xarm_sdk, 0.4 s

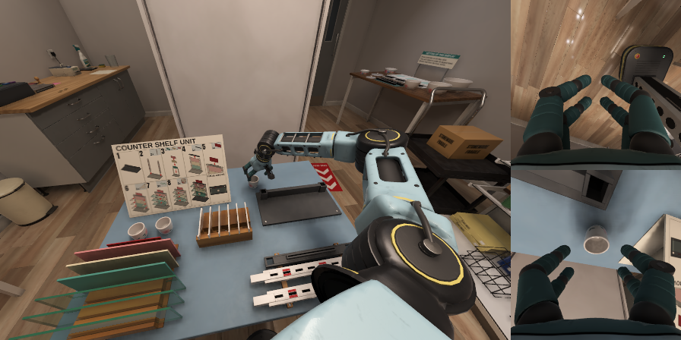R 559 -430 848, 40 -8 -91, 19 98 0, 68, tips 19 -43 131, 19 42 131, -19 42 131, -19 -42 131. L 204 500 949, 0 0 -100, 0 -100 0, 12, tips 19 15 131, 19 -14 131, -19 -14 131, -19 14 131. Base. Head -40 40. Camera 116 -55 1350, 59 -49 -64, -64 -77 0
right.set_servo_cartesian([558.6, -430.4, 847.5, 179.9, 24.2, 168.9])
right.set_gripper_position(521)
right.move_thumb(18.6, -42.6, 131.1)
right.move_index(18.6, 42.0, 130.9)
right.move_middle(-18.6, 42.1, 130.9)
right.move_ring(-18.6, -42.4, 130.7)
left.set_servo_cartesian([204.3, 499.6, 948.8, 179.9, 0.2, 0.2])
left.set_gripper_position(93)
left.move_thumb(18.6, 14.5, 131.2)
left.move_index(18.6, -13.9, 131.1)
left.move_middle(-18.6, -13.9, 131.1)
left.move_ring(-18.6, 14.2, 131.1)
base.move(0.0, 0.0, 0.0)
head.move(-40.0, 40.0)

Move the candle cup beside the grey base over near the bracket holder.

right.set_servo_cartesian([561.3, -429.5, 836.2, 179.8, 24.0, 169.1])
right.set_gripper_position(527)
right.move_thumb(18.6, -42.6, 130.4)
right.move_index(18.6, 42.8, 130.7)
right.move_middle(-18.6, 42.8, 130.7)
right.move_ring(-18.6, -42.7, 130.7)
left.set_servo_cartesian([204.4, 499.8, 948.7, 179.9, 0.2, 0.2])
left.set_gripper_position(96)
left.move_thumb(18.6, 14.7, 131.3)
left.move_index(18.6, -13.9, 131.2)
left.move_middle(-18.6, -13.9, 131.2)
left.move_ring(-18.6, 14.6, 131.2)
base.move(0.0, 0.1, 0.0)
